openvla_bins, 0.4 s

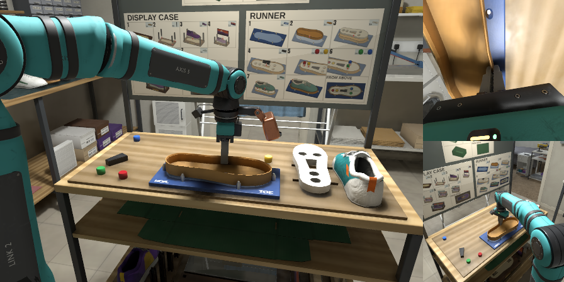R 38 52 875, -2 93 37, 7 -37 93, 3. Camera 423, -1 -93 -37

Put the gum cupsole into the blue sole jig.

128 130 129 128 128 125 0
